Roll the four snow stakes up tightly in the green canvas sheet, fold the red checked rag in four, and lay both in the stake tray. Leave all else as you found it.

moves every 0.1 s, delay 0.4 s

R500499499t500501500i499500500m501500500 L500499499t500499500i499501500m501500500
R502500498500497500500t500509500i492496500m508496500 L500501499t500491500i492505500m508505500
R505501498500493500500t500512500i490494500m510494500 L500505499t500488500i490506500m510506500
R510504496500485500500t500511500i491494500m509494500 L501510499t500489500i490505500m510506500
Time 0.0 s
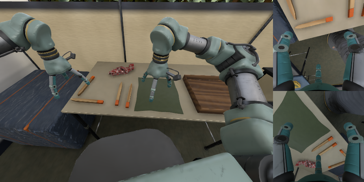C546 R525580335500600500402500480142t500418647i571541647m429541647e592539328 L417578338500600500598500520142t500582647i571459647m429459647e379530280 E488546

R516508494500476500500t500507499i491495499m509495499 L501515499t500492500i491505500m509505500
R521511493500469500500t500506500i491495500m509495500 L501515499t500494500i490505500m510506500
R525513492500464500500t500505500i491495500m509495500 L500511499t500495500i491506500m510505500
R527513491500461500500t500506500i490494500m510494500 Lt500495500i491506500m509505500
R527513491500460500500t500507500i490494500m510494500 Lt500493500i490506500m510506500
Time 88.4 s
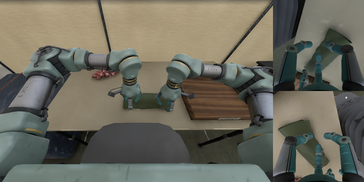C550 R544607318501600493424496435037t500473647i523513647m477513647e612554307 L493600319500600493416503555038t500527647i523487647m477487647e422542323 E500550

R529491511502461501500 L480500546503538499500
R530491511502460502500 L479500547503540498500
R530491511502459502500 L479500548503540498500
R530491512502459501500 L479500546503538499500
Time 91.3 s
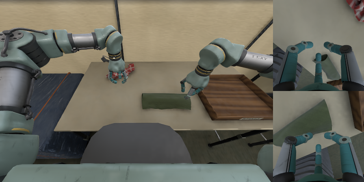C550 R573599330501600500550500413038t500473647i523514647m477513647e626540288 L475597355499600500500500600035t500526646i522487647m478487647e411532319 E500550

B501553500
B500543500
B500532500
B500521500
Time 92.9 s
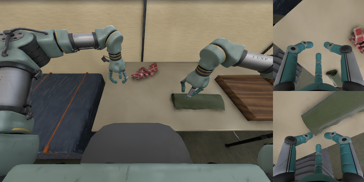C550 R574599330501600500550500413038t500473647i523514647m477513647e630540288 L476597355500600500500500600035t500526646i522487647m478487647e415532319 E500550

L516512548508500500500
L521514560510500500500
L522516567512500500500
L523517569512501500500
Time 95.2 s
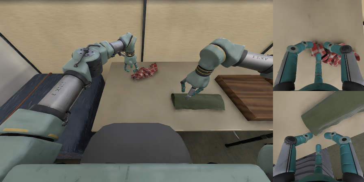C551 R573599330501600500550500413038t500473647i523514647m477513647e630540288 L491611401500597523500477597035t500526646i522487647m478487647e456548326 E500550

L498503496
L496509495
L494519493
L492527492
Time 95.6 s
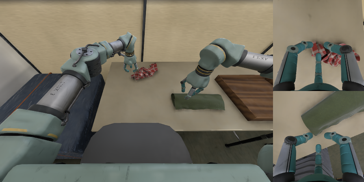C551 R573599330501600500550500413038t500473647i523514647m477513647e630540288 L491611401500597523500477597035t500526646i522487647m478487647e455548326 E500550

L492531493
L494531495
L497526496
L498518497
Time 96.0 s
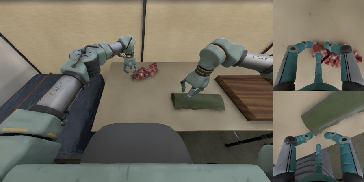C550 R573599330501600500550500413038t500473647i523514647m477513647e630540288 L490614400500597523500477597035t500526646i522487647m478487647e453549327 E500550

L499510498
L499504498
L499501498
hold
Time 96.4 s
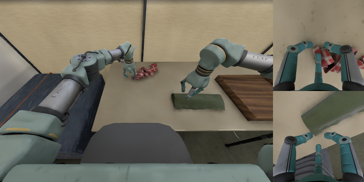C551 R573599330501600500550500413038t500473647i523514647m477513647e630540288 L489623399500597523500477597035t500526646i522487647m478487647e450554327 E500550

hold
hold
hold
L499500498
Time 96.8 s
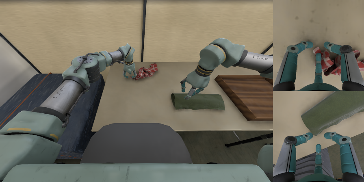C550 R573599330501600500550500413038t500473647i523514647m477513647e630540288 L489625399500597523500477597035t500526646i522487647m478487647e451556327 E500550

L499501499
L499502499
L499502499t500496500i496502500m504502500
Lt500495500i495503500
Lt500495500m504502500
L499501498t500495500i495503500m504502501
Lt500495500i495503500
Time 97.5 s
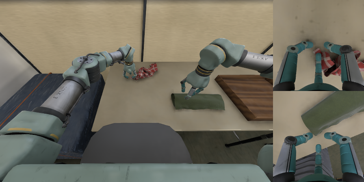C550 R573599330501600500550500413038t500473647i523514647m477513647e630540288 L489626399500597523500477597035t500525646i522487647m478488646e451556327 E500550

Lt500495500i495503500m503501501
Lt500495500i495503499m504502500
Lt500495500i495503499m504502500
Lt500495500i495503500m504501500
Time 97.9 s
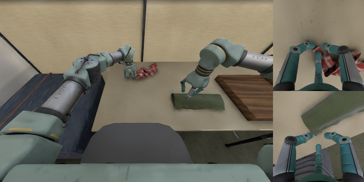C550 R573599330501600500550500413038t500473647i523514647m477513647e630540288 L489626400500597523500477597021t500519647i516490647m484491646e452557327 E500550

L498500498t500495500m504501500
Lt500495500i495502500m504501500
L499500498t500495500i495502500m504502501
L499501498t500495500i494502499m504502500
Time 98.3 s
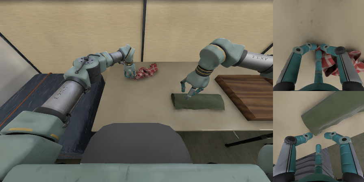C550 R573599330501600500550500413038t500473647i523514647m477513647e630540288 L489626400500597523500477597009t500512647i511494646m488494646e452557327 E500550

Lt500494500i493503499m505503500
Lt500493499i492503498m506503499
Lt500495499i493502498m503501499
Lt500491496i488505494m510505495
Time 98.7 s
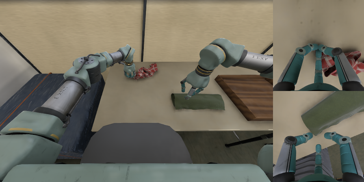C550 R573599330501600500550500413038t500473647i523514647m477513647e630540288 L489626400500597523500477597002t500507647i509496648m491495647e452557327 E500550

Lt500487493i483508490m515508491
L499502498t500484491i479510487m519510488
Li480510487
hold
hold
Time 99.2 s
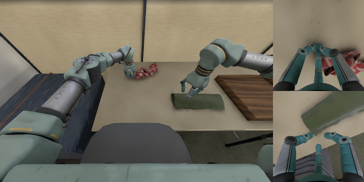C550 R573599330501600500550500413038t500473647i523514647m477513647e630540288 L489626400500597523500477597000t500505648i508497649m492496648e452557327 E500550

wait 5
L498502498
hold
hold
hold
hold
R499498502500497500500 L499496498
R500497504500493500500 L499487498
R501496508500488500500 L499471497
R502496509500485500500 L500454497m516511489
R502496508500487501500 L504442492501502498500
R501497505500490501500 L509437486501505497500
L518433477502509495500
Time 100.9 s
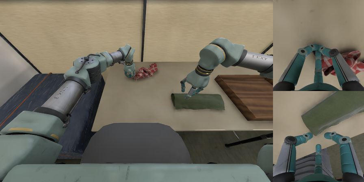C551 R573599331500600500553500415038t500473647i523514647m477513647e629540288 L489625400500597522500478597000t500504648i507496649m494495648e451555327 E500550

L526429469502513493500
L531426463503516491500t500500499i497502498m502502499
R499498499 L535425460503518490500
L535426459503518490500t500500498
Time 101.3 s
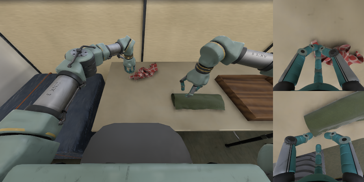C551 R574598333500600500563500422038t500473647i523514647m477513647e629539289 L490609398502597523502477597000t500504648i507496649m494495648e446544327 E500550

L535428460503518490500t500498498i495502497m504502498
L535428460503518490500t500496497i494503496m505503497
L535427460503518490500t500495497i492503496m507503496
L536426459503518490500i492504496m507504496
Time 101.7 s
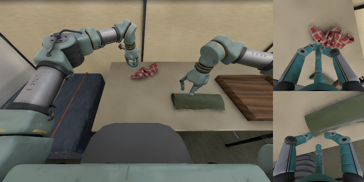C551 R574598333499600500564500423038t500473647i523514647m477513647e629539289 L499591389512596525513474596000t500506648i508496649m493496648e440535325 E500550

L537425458504519489500
L538425458504519489500i493503496m506503497
L538424458504521488500
L537425459504522487500
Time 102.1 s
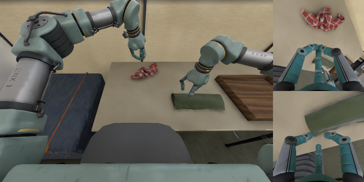C550 R574598334499600500564500423038t500473647i523514647m477513647e629539289 L510570378526593525528468591000t500506647i507496648m493496648e437524323 E500550

L536425459504524486500
L535427460505525486500t500496498
L534429461505526485500
L534431463505526485500
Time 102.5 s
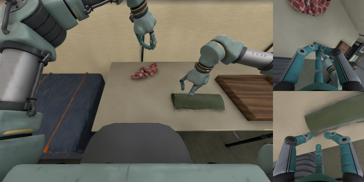C550 R574598334499600500564500423038t500473647i523514647m477513647e629539289 L522548366541589522541461583000t500506647i507496648m493496647e439515319 E500550

L531435464505525486500m506502497
L521449470504521488500
L506467477503515491500i493502497
L486490486502509494500
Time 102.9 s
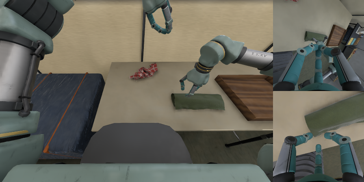C550 R574598334499600500564500423038t500473647i523514647m477513647e629539289 L534523353559580512555450567000t500506647i507496648m493496647e445507316 E500550

L469509493t500497498
L455523496
L447530498m505502497e446532510
L444533498
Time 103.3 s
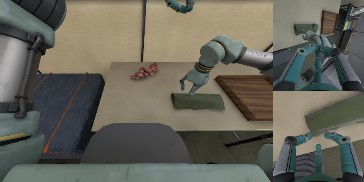C550 R574598334499600500564500423038t500473647i523514647m477513647e628539289 L541509344569572501561441552000t500506647i507496648m493496648e447504315 E500550

L443534498i494502496
L442535498t500497498
L442535498
L441535498i494502497
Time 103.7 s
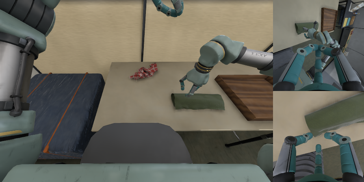C550 R574598334499600500564500423038t500473647i523514647m477513647e629539289 L531513343571571500561439550000t500506647i507496648m493496647e436509317 E500550

L442535498
L444535498
L447536498
L450538498
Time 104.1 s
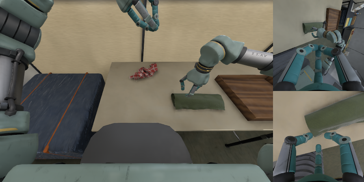C550 R574598334499600500564500423038t500473647i523514647m477513647e629539289 L513525343571571501561439550000t500506646i507496647m493496647e415521316 E500550

L451541498
L452544498
L453545498
L454545498
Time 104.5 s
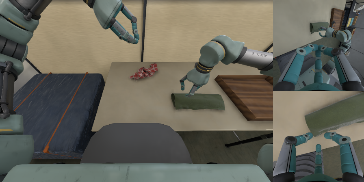C550 R574598334499600500564500423038t500473647i523514647m477513647e629539289 L498534343571571500561439550000t500506646i507496647m493496647e404528313 E500550

L456544498
L457544498
L459542498
L465536498
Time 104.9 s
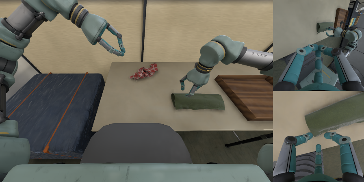C550 R574598334499600500564500423038t500473647i523514647m477513647e629539289 L484547343571571500561439550000t500506646i507496647m493496647e391538307 E500550

L472527499
L483517499m505501497
hold
hold
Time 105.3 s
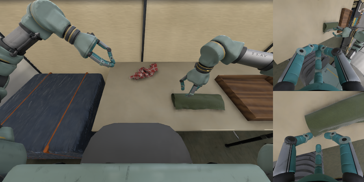C550 R574598334499600500564500423038t500473647i523514647m477513647e629539289 L470562343571571500561439550000t500506646i507496647m493496647e380548297 E500550

L499500499t500498498
Lm505502498
hold
hold
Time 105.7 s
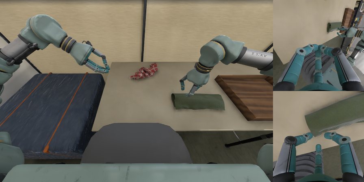C550 R575598334500600500564500423038t500473647i523514647m477513647e629539289 L464568343571571500561439550000t500506646i507496647m493495647e378550295 E500550

hold
L501498500
hold
hold
L501499500t500497499
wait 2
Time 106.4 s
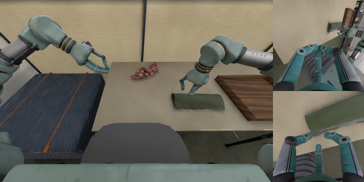C550 R574598334500600500564500423038t500473647i523514647m477513647e629539289 L464568343571571500561439550000t500507646i507496647m493495647e378550295 E500550

hold
L503502504500499502500
L506507510500496505500t500505500i501498499m499498499
L513515524499492511500t500517501i512491500m487492500
L518523537499488517500t500522500i520487500m480488500
L523529547498485521500t500519500
L526532551498483523500i511495500
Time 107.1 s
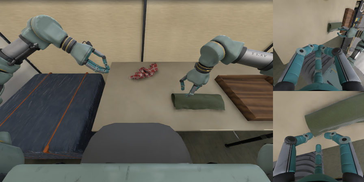C550 R574598334500600500564500423038t500473647i523514647m477513647e629539289 L464568344571571500561439550000t500507646i507496647m493495647e378550295 E500550

L527533553499482523500t500504500m496498500
L527533553499481524500i501500500
L527535555499481525500t500499500m500501500
L528536557499480525500i500501500
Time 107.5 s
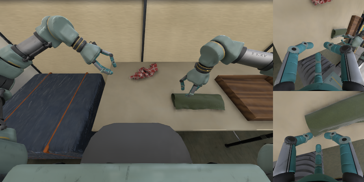C550 R574598334500600500564500423038t500473647i523514647m477513647e629539289 L469576355558581506564450559042t500530646i524484647m476485647e389546306 E500550

L528536557499481525500
L527536555499482524500
L524537551500484521500i499501500
L521539545500487518500m500501500
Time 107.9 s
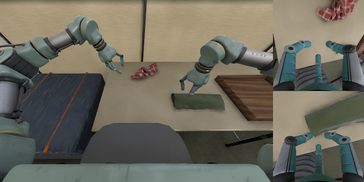C550 R574598334500600500564500423038t500473647i523514647m477513647e629539289 L476585369538592512562465570047t500532646i527484647m473484647e402543315 E500550

L518543538501491512500
L514545531
L510540522
L506531514
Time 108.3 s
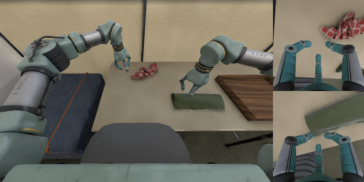C551 R574598333499600500564500423038t500473647i523514647m477513647e629539289 L484598388509598515554483582045t500531646i526485647m474484647e436541326 E500550

L503518507
hold
hold
hold
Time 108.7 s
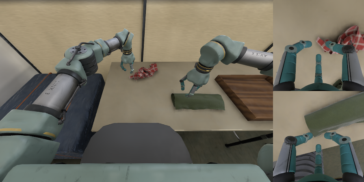C551 R574598333499600500564500423038t500473647i523514647m477513647e629539289 L488609397500599515550487585045t500531646i526485647m474485647e452548327 E500550

L498499496500500500500
L498499496
hold
L499501496
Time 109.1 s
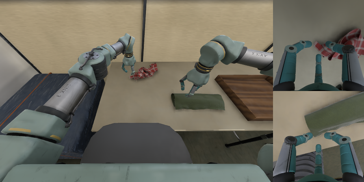C551 R574598333499600500564500423038t500473647i523514647m477513647e629539289 L489614400500599516550486585045t500531646i526485647m474485647e460551326 E500550

L499505496
L499511494
L499517493
L499522492
L499525492
L499522493
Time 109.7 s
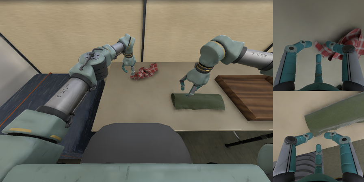C551 R574598333499600500564500423038t500473647i523514647m477513647e629539289 L489615400500599515550487585045t500531646i526485647m474485647e460552326 E500550

L499516494
L499509495
hold
hold
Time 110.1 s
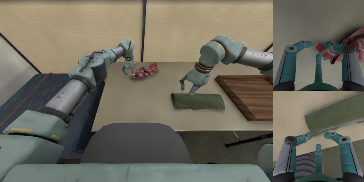C551 R574598333499600500564500423038t500473647i523514647m477513647e629539289 L489621399500599515550487585045t500531646i526485647m474485647e458555326 E500550

hold
hold
hold
hold
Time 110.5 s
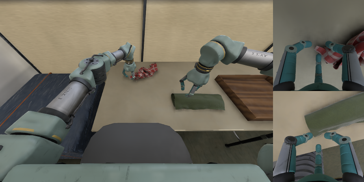C551 R574598333499600500564500423038t500473647i523514647m477513647e629539289 L489625398500599515550487585045t500531646i526485647m474485647e457558326 E500550

L498498496
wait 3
L498498497
hold
hold
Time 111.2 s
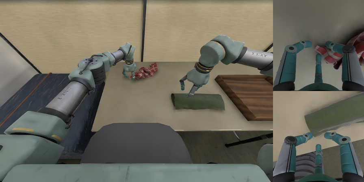C551 R574598333499600500564500423038t500473647i523514647m477513647e629539289 L489625398500599515550487586045t500531646i526485647m474485647e456558326 E500550

hold
L498500497
L499501497
L499503498
L499503498
L499503498
L499504498t500498500i496502499m503501500
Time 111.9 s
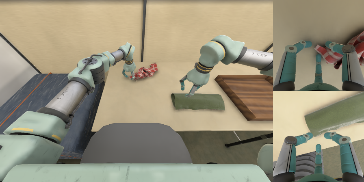C551 R574598333499600500564500423038t500473647i523514647m477513647e629539289 L489625398500599516550487585045t500531646i526485647m474485647e456557326 E500550

L498503498t500496500i495503499m504502500
Li495503500
L498502498t500496500i496502500m503502500
Lt500496500i496502500m503502501
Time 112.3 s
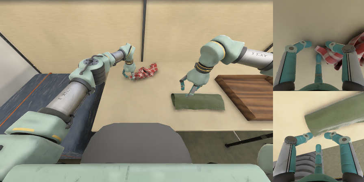C550 R574598334499600500564500423038t500473647i523514647m477513647e629539289 L489626398500599515550487585044t500531646i526485647m474485646e456558326 E500550

Lt500496500i496502500
Lt500496500i496502500m502501501
Lt500496500i496502500m503501501
Lt500496500i496502500m503501501
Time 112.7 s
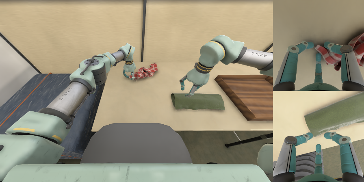C550 R574598334499600500564500423038t500473647i523514647m477513647e629539289 L489626398500599515550487586032t500525646i520489646m479488646e457558326 E500550

Lt500496500i496503500m503502500
L499502497t500496500i496503500m503502500
Lt500496501i496503500m503502501
L499502497t500496500i496502500m503501501
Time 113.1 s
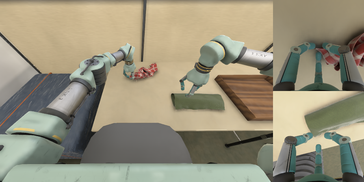C550 R574598334499600500564500423038t500473647i523514647m477513647e629539289 L489627398500599515550487586023t500520646i516491647m482490646e457558326 E500550

Lt500495500i495502500m503501501
L498502498t500495500i495502500m503502501
Lt500495500i495503500m503502501
Lt500495500i494503499m504502500
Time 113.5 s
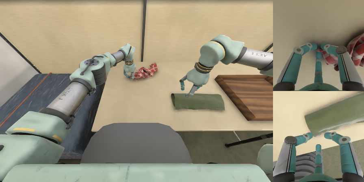C550 R574598334499600500564500423038t500473647i523514647m477513647e629539289 L489627398500599515550487585013t500516647i511494647m487493646e457559326 E500550

Lt500494500i493503499m505502500
Lt500494500i493503499m501500500
Lt500496498i496502498m503502499
L498503497t500491495i490506494m510506495
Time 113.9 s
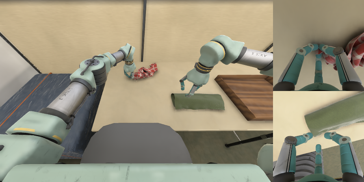C550 R574598334499600500564500423038t500473647i523514647m477513647e629539289 L489627398500599516550486585004t500510647i507497648m489494647e457559326 E500550

Lt500487493i485509490m515509492
Lt500485492i483509488m517510490
hold
Li484509489
L498503497
hold
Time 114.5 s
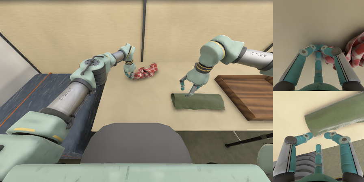C550 R574598334499600500564500423038t500473647i523514647m477513647e629539289 L489627398500599516550486585000t500508648i504498648m490494647e457559326 E500550

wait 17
L498498497
L498493497
L498483497
L499474497
L499471497
L499475496
L498484496
L499491497
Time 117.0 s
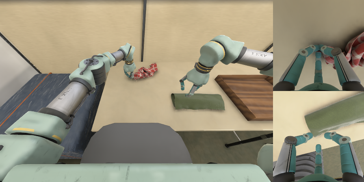C551 R574598334499600500564500423038t500473647i523514647m477513647e629539289 L489625398500599515550487585000t500507647i504498648m490494647e456556326 E500550

hold
hold
hold
L502490493500501499500
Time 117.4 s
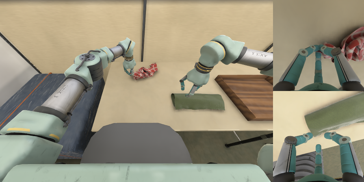C550 R574598333499600500564500423038t500473647i523514647m477513647e629539289 L489618398500599516550486585000t500507647i504497648m490494647e455553327 E500550

L507480488500502497500
L515462480501504494500
L523446473501506492500
L529434467501508490500
